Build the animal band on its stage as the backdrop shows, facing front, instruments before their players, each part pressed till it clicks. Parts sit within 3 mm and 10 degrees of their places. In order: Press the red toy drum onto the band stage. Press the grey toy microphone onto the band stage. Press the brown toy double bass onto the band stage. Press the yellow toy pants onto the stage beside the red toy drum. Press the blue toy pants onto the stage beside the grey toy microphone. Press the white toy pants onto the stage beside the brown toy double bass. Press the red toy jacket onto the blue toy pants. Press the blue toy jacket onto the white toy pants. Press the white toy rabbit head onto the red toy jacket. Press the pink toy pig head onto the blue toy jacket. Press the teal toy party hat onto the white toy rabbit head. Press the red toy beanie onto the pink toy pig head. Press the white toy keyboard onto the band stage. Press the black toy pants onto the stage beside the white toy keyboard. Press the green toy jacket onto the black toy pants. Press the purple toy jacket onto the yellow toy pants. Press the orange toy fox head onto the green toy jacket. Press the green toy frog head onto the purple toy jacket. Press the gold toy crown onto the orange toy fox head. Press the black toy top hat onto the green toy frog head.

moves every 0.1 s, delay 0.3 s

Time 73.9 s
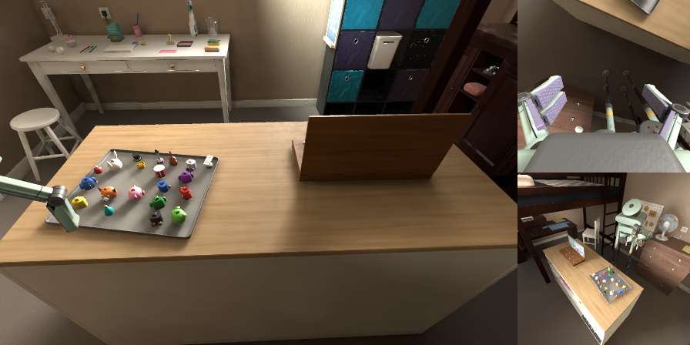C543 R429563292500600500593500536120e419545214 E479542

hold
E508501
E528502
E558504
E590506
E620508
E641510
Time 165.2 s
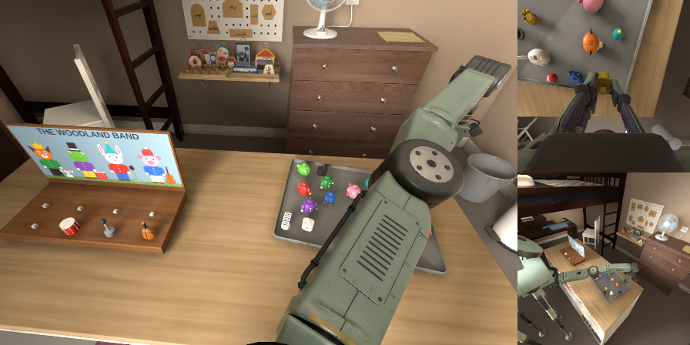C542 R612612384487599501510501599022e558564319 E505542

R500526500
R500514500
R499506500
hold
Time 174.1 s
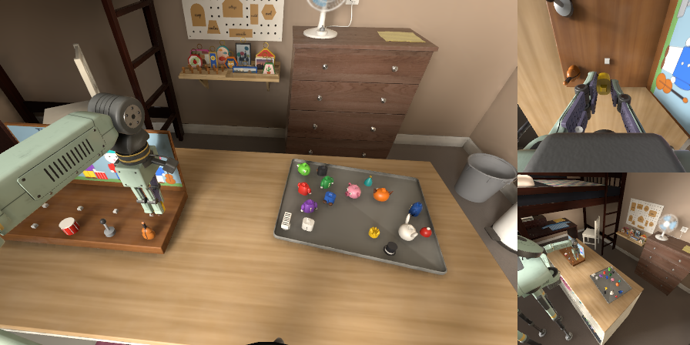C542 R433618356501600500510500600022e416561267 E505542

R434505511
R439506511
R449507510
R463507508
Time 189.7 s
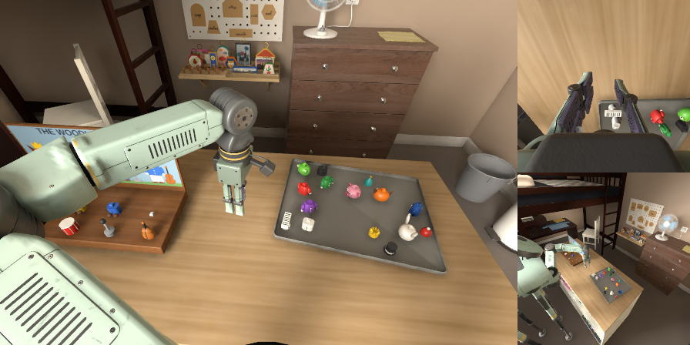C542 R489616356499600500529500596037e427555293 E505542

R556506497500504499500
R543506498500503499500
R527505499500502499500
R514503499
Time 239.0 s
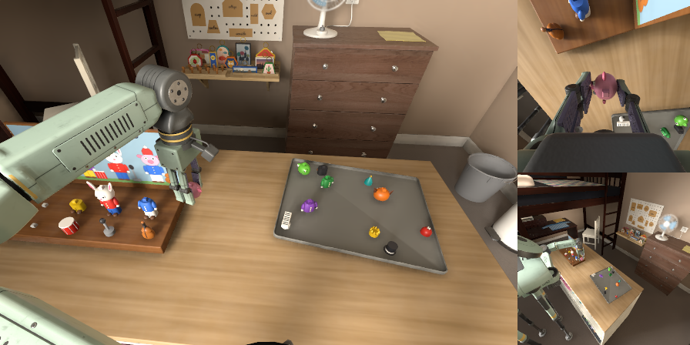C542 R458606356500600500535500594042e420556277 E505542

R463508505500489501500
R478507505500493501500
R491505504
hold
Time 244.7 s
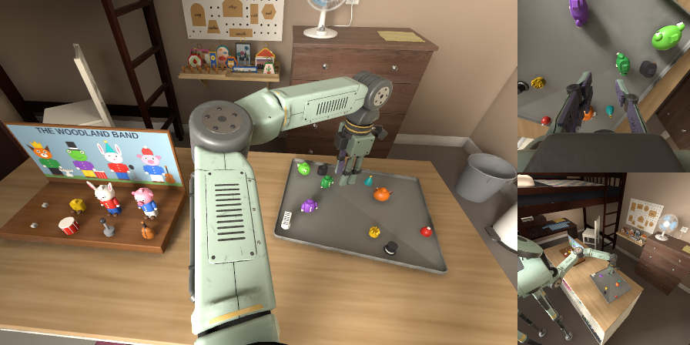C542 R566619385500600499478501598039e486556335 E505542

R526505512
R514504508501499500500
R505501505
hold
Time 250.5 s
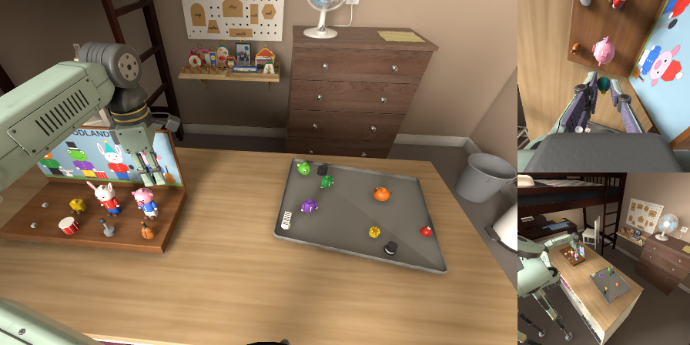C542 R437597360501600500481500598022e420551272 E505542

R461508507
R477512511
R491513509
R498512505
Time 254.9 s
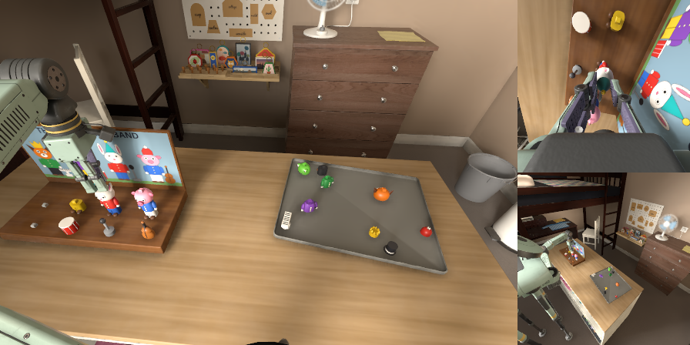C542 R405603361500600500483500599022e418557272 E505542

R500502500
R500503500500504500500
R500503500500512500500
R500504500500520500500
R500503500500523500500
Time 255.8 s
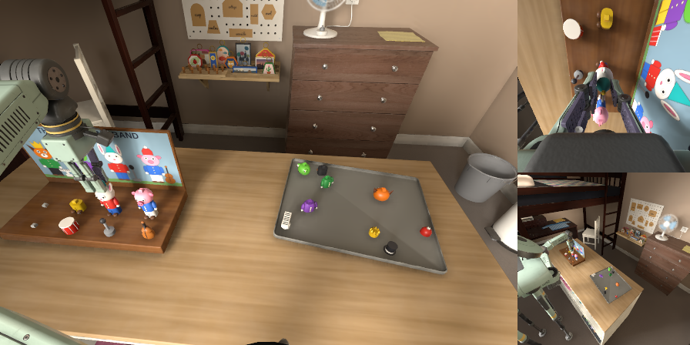C542 R405604361500600501508499600022e418558272 E505542

hold
hold
R500500500
hold
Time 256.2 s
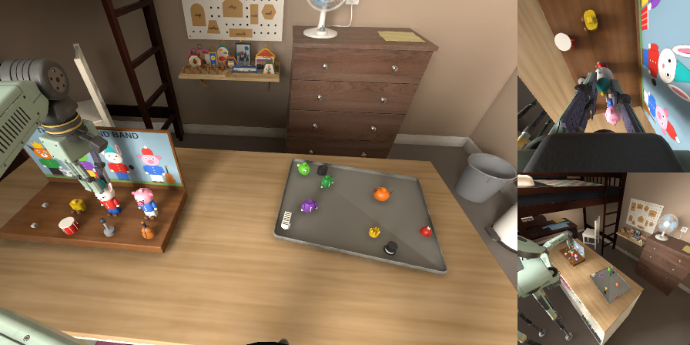C542 R405604361500600501534500594022e418559273 E505542

hold
hold
R500501500500500500510
R500501500500500500507
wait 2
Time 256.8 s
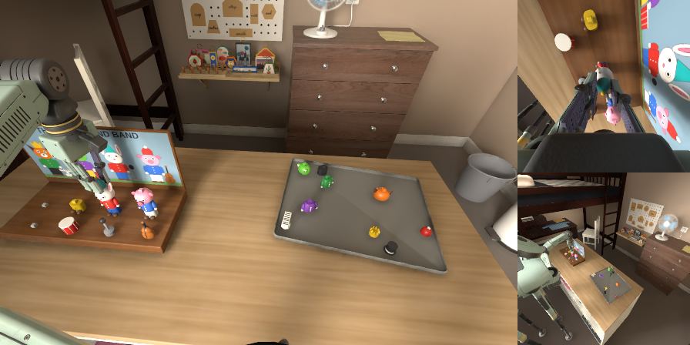C542 R405604361500600500535500594022e418559273 E505542

R500499500500497500500
R500499500500484500500
R500499500500472500496
R499499500500466500500
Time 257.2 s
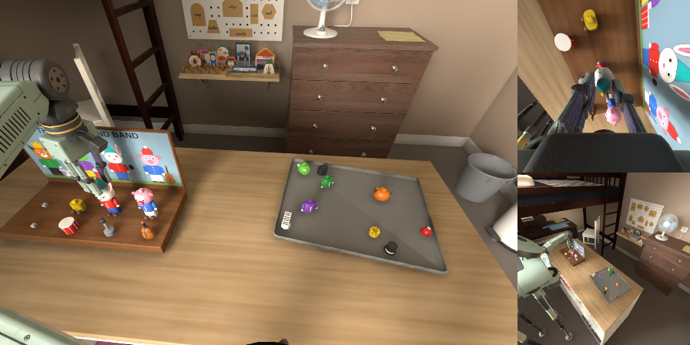C542 R405604361500600500535500594029e418559273 E505542

R499499500500468500492
R500500500500480500500
hold
hold
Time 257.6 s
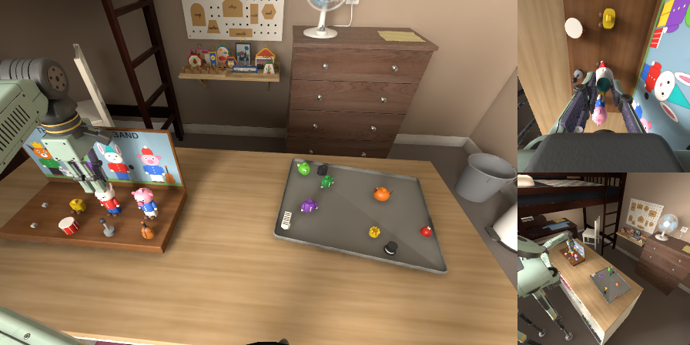C542 R405603361500600500501500600025e418558273 E505542

R500500500500500500495
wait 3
R500501500
R500502500500503500500
R500504500500511500500
R500504500500519500500
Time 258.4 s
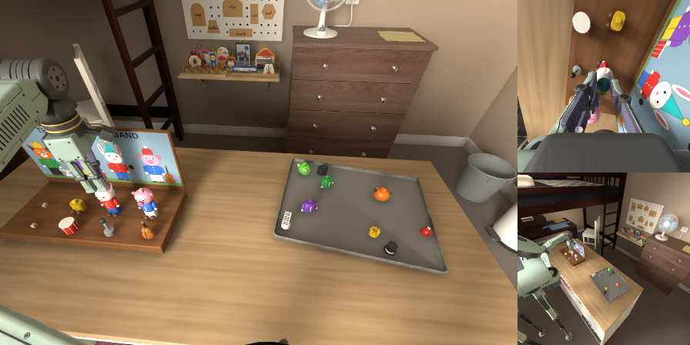C542 R405603361500600500483500599022e418557273 E505542

R500503500500523500500
R500503500500524500500
R500503500500524500500
R500503500499522500500
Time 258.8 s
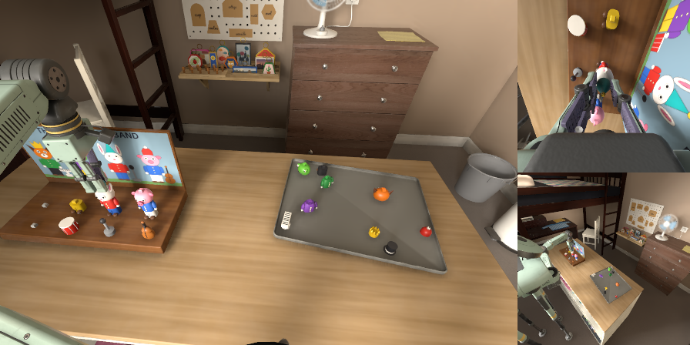C542 R405604361500600500497500600022e418558273 E505542

R499503500499513500500
hold
R500502500
hold
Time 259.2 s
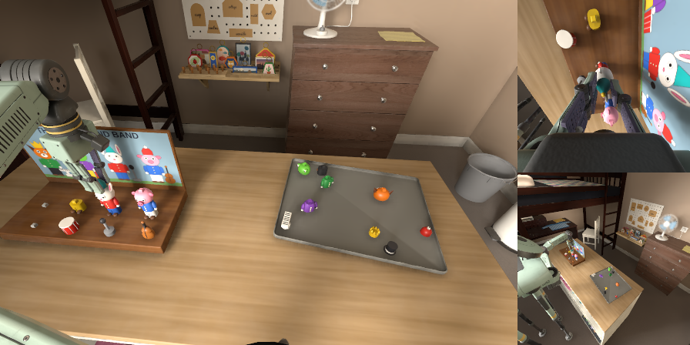C542 R405604361500600500531500595022e418559273 E505542

R500500500
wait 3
R500501500500500500510
R500501500500500500507
hold
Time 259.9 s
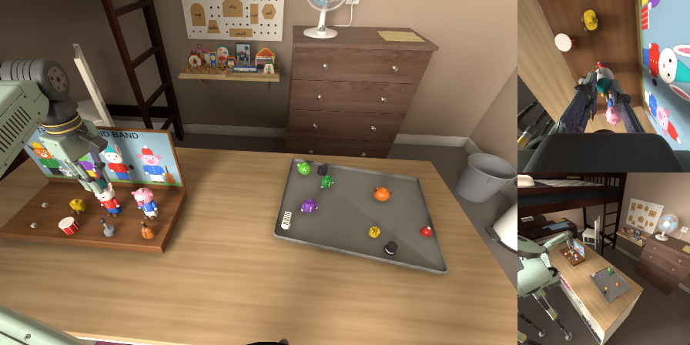C542 R405604361500600500535500594022e418559273 E505542

hold
R500499500500499500500
R500499500500487500500
R500498500500473500496
R500498500500466500500
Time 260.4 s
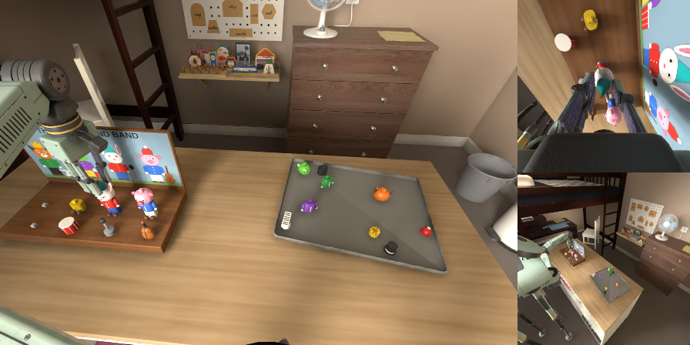C542 R405604361500600500535500594029e418559273 E505542

R500499500500467500492
R500500500501478500500
hold
hold
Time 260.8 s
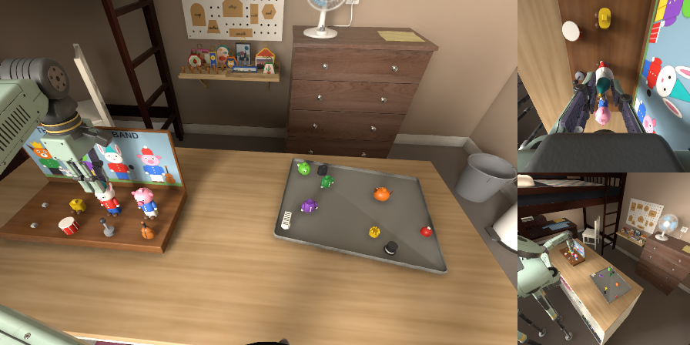C542 R405603361500600500503500600025e418558273 E505542

R500500500500500500495
hold
hold
R500501501
R500502501
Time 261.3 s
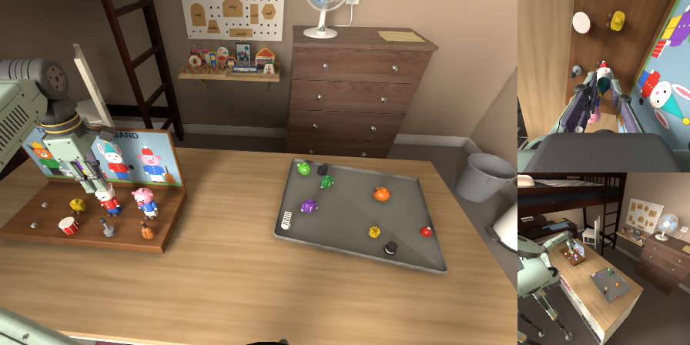C542 R405603361500600500483500599023e418557272 E505542

R500503500500504500500
R500503500500513500500
R500503500500521500500
R500503500500524500500
R500503500499524500500
R499503500499525500500
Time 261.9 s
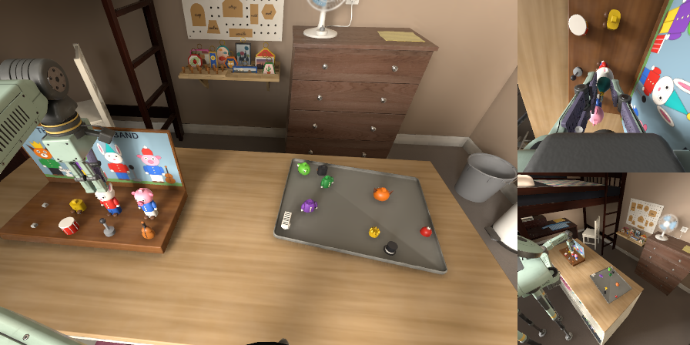C542 R405604361500600500495500600022e418558272 E505542

R500503500500520500500
R500503500500511500500
hold
hold
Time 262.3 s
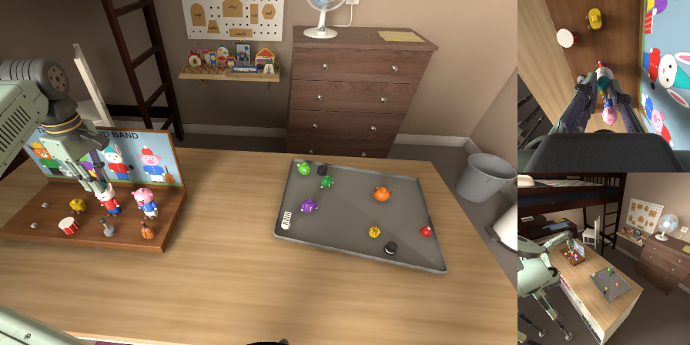C542 R405604361500600500530500596022e418559273 E505542

R500502500500497500490
R499503500500495500500
R499505500500496500500
R500507500
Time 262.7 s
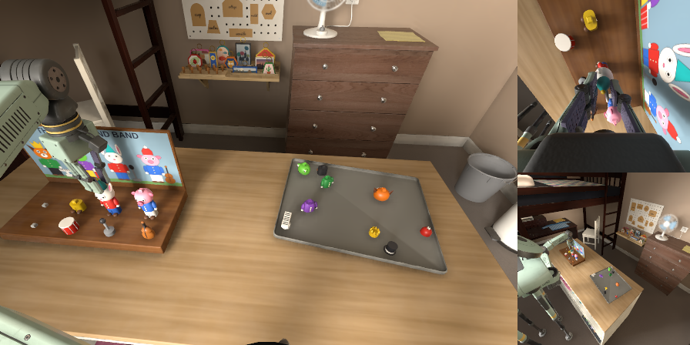C542 R405604361500600500534500594022e418559273 E505542

R500509500
R500511500
R500512500
R499511500
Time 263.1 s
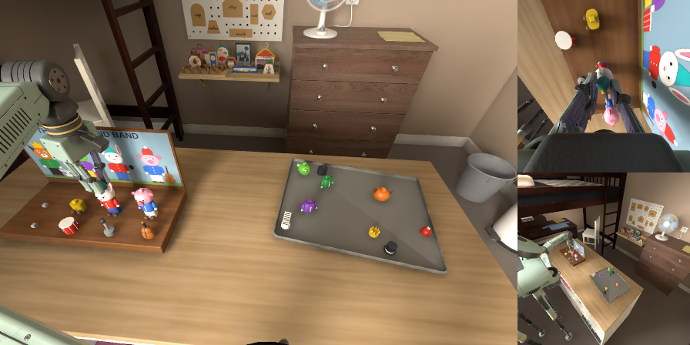C542 R405604361500600500530500595021e418559273 E505542

R499507500
R500503500
R500502500
hold
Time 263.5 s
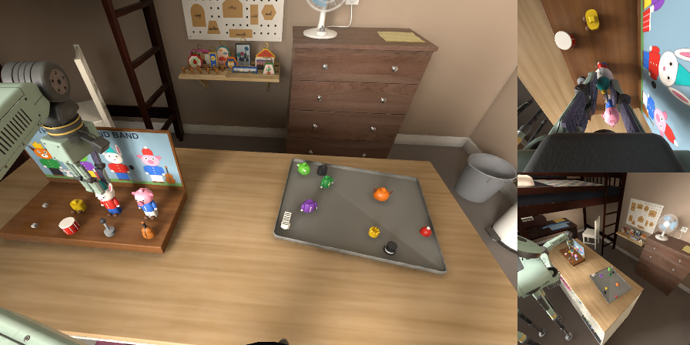C542 R404604361499600501530499595021e417560273 E505542

hold
R500502499500500500510
R500502499500500500505
hold
hold
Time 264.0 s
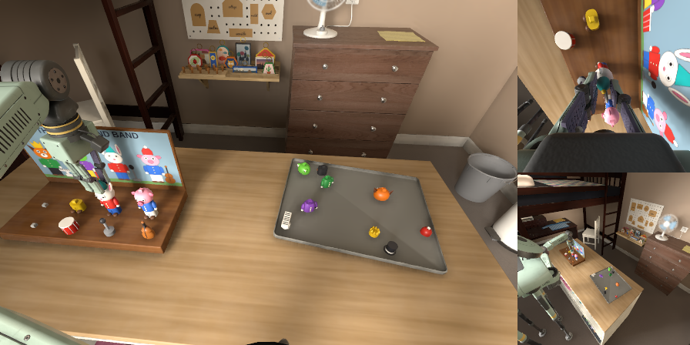C542 R405604361500600500530500595021e418559273 E505542

R500494500500500500510
R500484500
R500476500
R501475500
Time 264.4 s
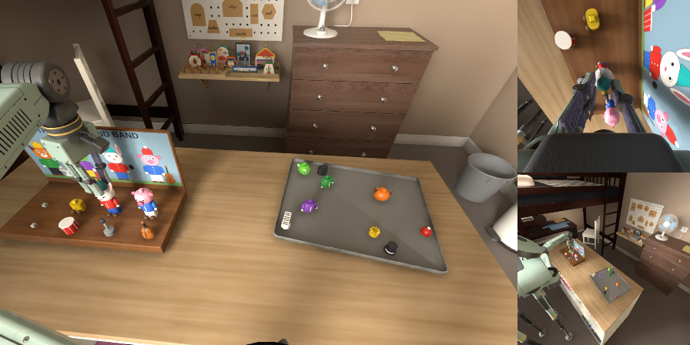C542 R405605361500600501530500595027e417559272 E505542

R509480500
R520489499
R535497498
R550504497
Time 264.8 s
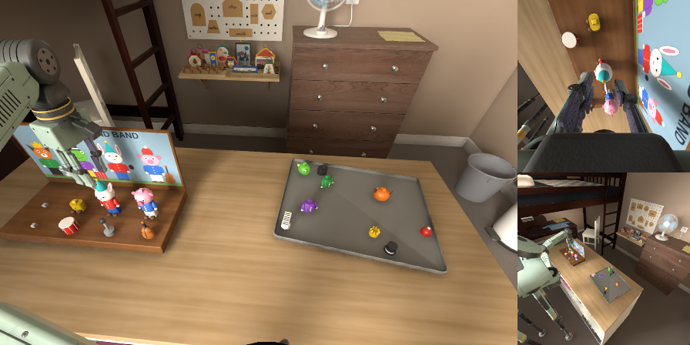C542 R405595361500600501530499595037e419555273 E505542

R559509497
R563513496499499499500
R568516496
R569517496
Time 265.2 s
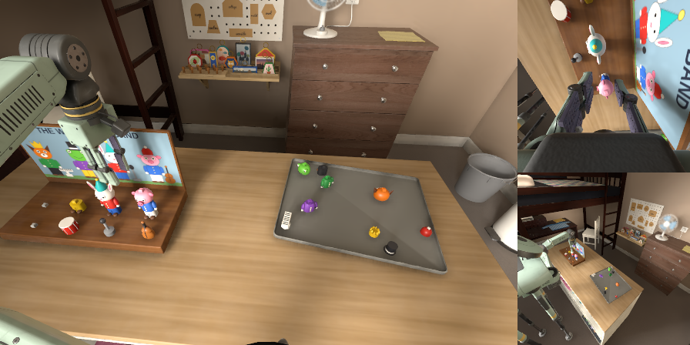C542 R422594360499600501530500595037e419553271 E505542

R568517496
R568517496
R568517496
R567516497
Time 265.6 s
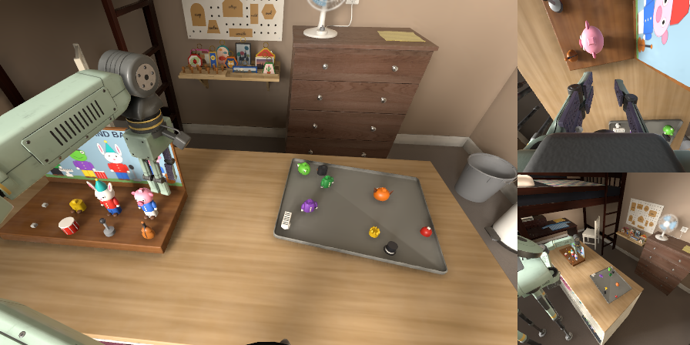C542 R451601358499600500529500596037e419554273 E505542

R568515496
R567514496
R568513496
R568511496
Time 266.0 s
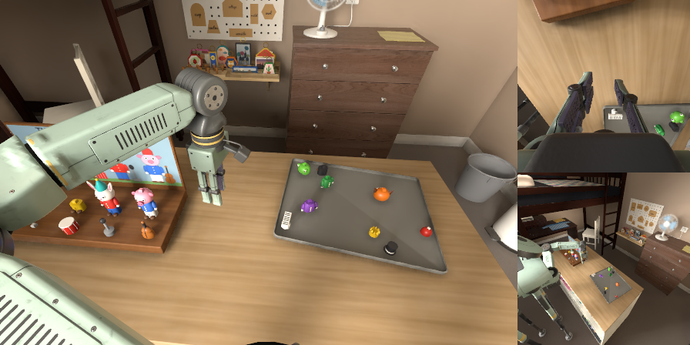C542 R480608356499600500529500596037e423553284 E505542

R567509497
R567508497
R566508496
R568507496
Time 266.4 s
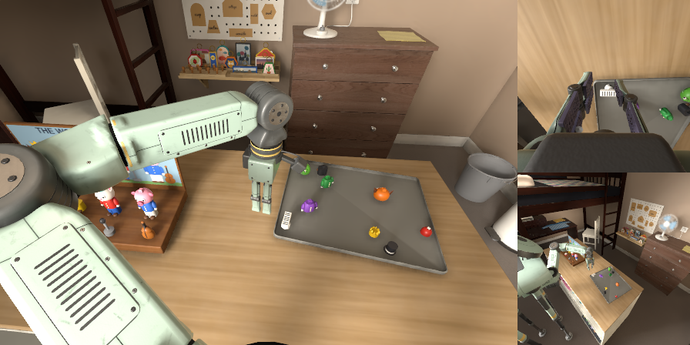C542 R509613354499600500529500596037e433552300 E505542

R567505496
R566504496
R567504497501499499500
R566503497
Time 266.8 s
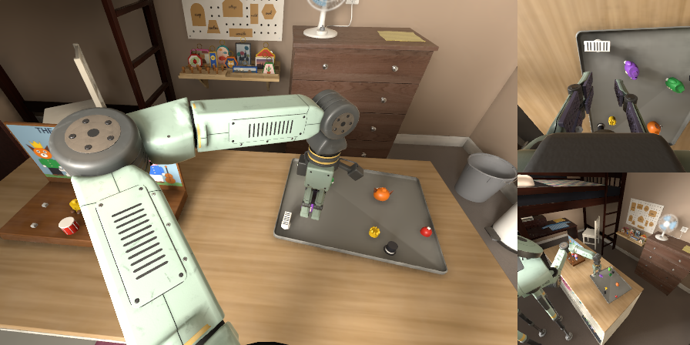C542 R537617352499600500529501596037e451551318 E505542

R567503497
R567504497
R567504497
R566504496
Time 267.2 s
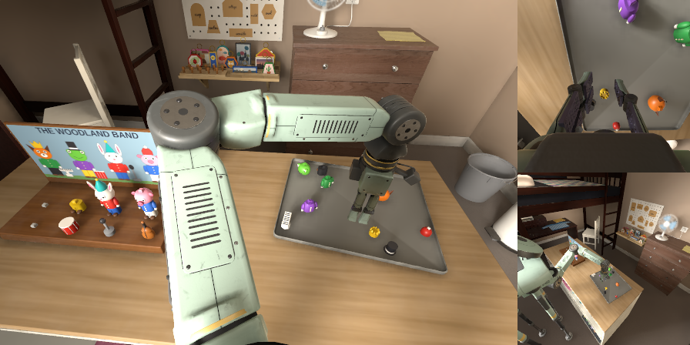C542 R563618351499600500528500596037e475550330 E505542

R563506496
R556507497
R542506499
R526504500
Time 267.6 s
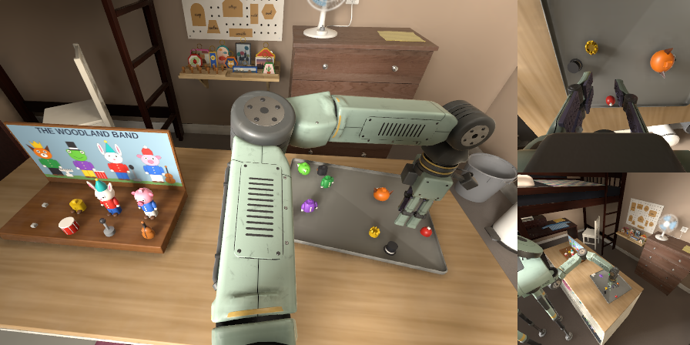C542 R595620348499600500528500596037e502553336 E505542

R513503501
hold
hold
hold
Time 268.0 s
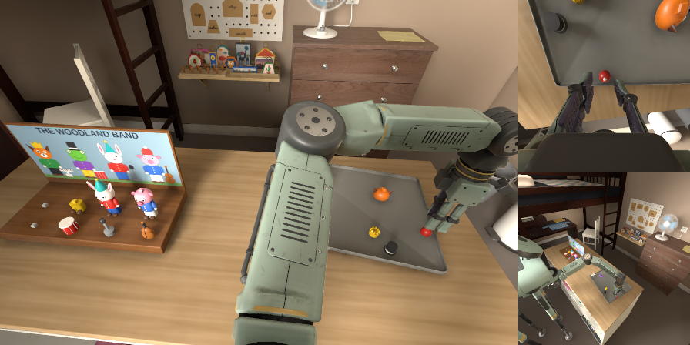C542 R611622347500600500528500596037e521556335 E505542

hold
R500500501500507500497
R500500500500514500500
R500500500500517500500
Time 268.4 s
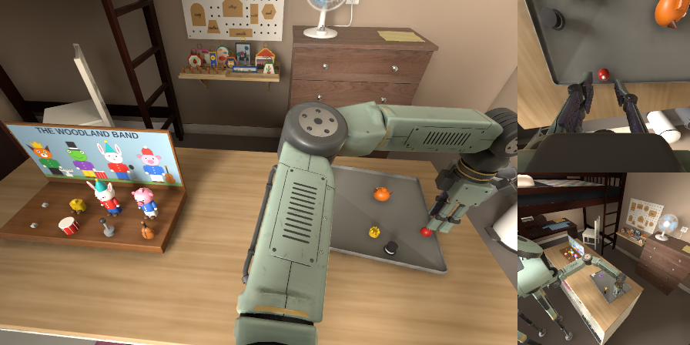C542 R611623348500600500528500596037e522557335 E505542

R499500500500516500500
R499500500500511500500
hold
hold
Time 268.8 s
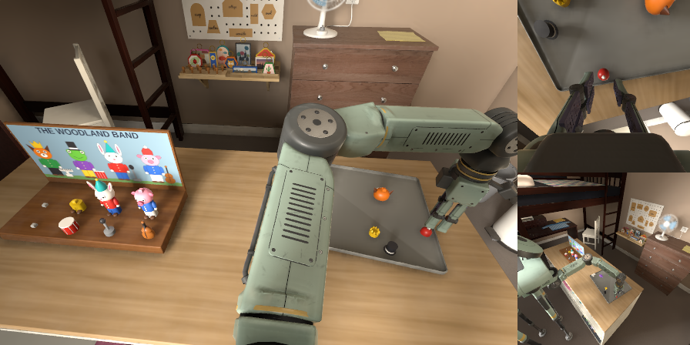C542 R611622348500600501546499589034e522558335 E505542

R500507500
R500515500
R500520500
R500520500
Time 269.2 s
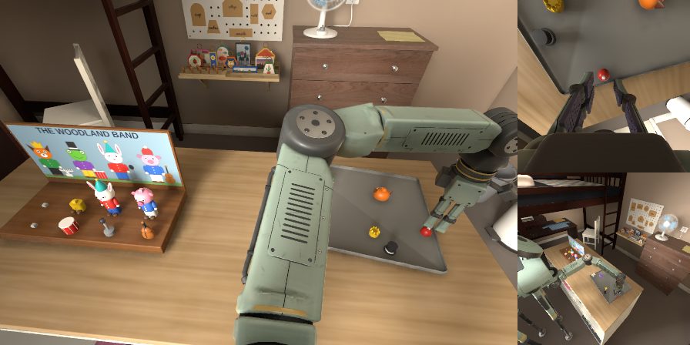C542 R611623348500600501552499585034e521558335 E505542

R500518499
R500513499500500500486
R500508500
R501504500
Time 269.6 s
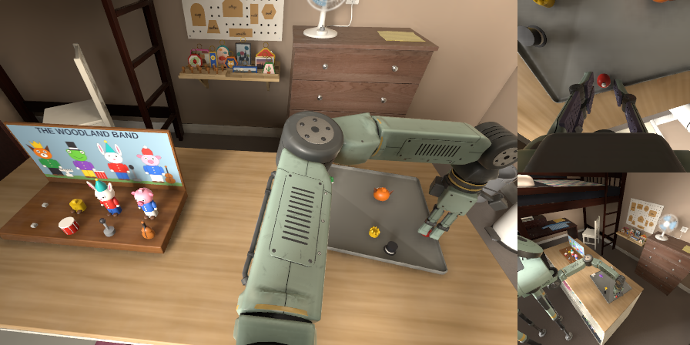C542 R611631348500600500552500585034e522562336 E505542

hold
R500501500
hold
R500500500500500500495
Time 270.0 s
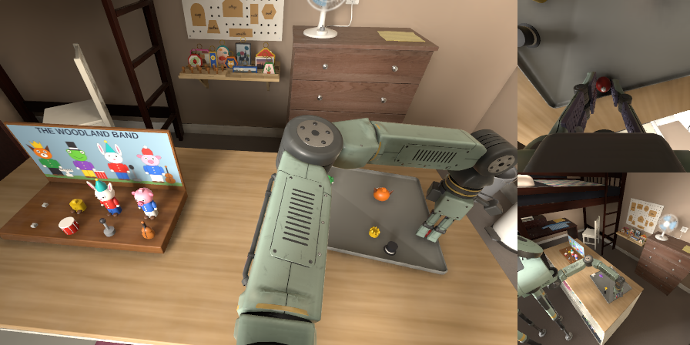C542 R611634348500600501552499585024e522563336 E505542

R500499500
R500496500
R500488500
R500479500
R500475500
R500477500
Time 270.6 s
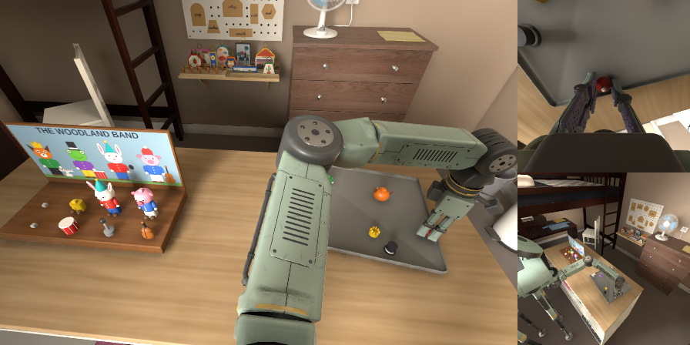C542 R611633347500600500552500585024e522563336 E505542

R500485500
hold
hold
hold
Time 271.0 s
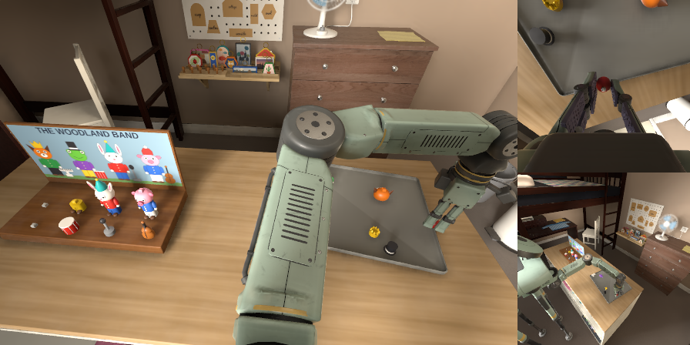C542 R611623348500600501552499585024e521559335 E505542

hold
R493497500
R484493500500501500500
R469492499499503500500
R456493498499504500500
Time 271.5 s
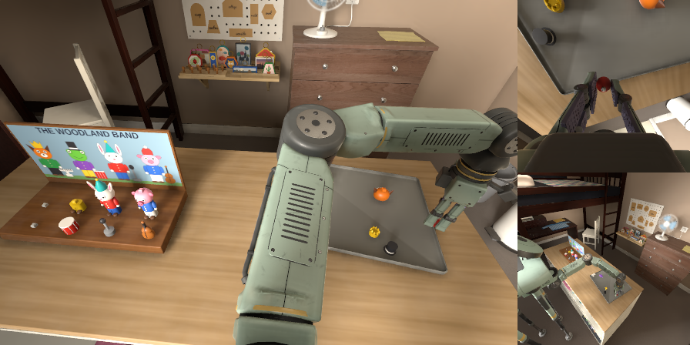C542 R611622347500600500552500585024e521558335 E505542

R444497498499504500500
R436500498500504501500
R431502498500504501500e435492491
R432501498499504501500
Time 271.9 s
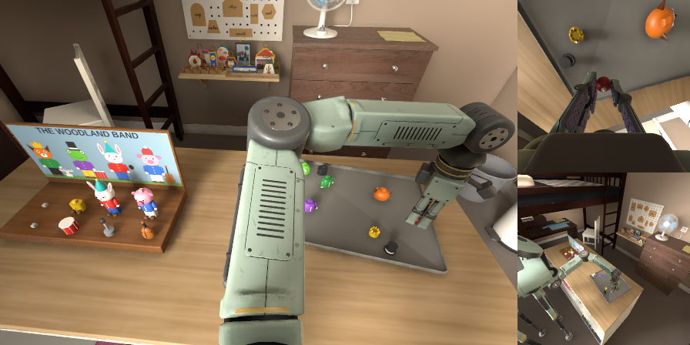C542 R596619347501600500556499583024e509555336 E505542

R432498498499504501500
R433496498499504501500
R434494499499504501500
R432491500499504501500
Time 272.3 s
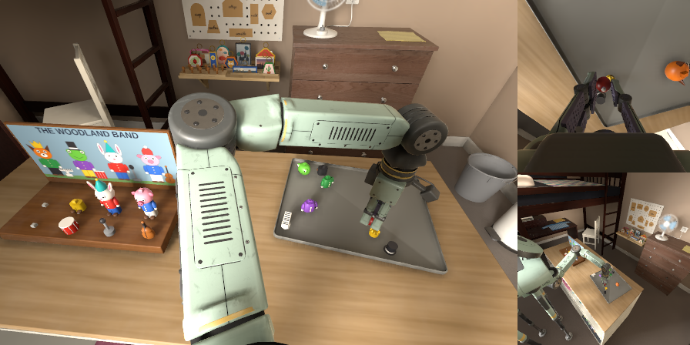C542 R567620346501600501561499579024e481552333 E505542

R431489500499504501500
R433488500500504500500
R432486501500504501500
R432485502500504501500
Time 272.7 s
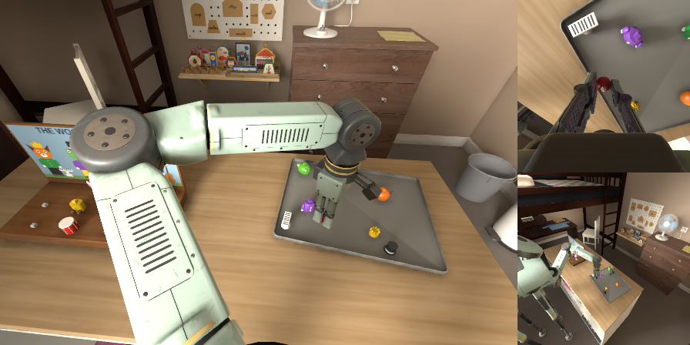C542 R539616346501600500565499576024e455552321 E505542

R432485502499504501500
R433485502499504501500
R433485504500504501500
R433485505500504501500
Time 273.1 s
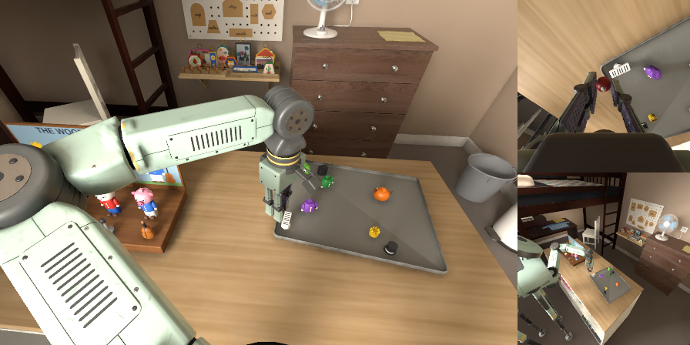C542 R510610346500600501570499572024e434553302 E505542

R432486506500504500500
R433487507500504500500
R432489509500504501500e493491470
R433491510500504501500e497485475
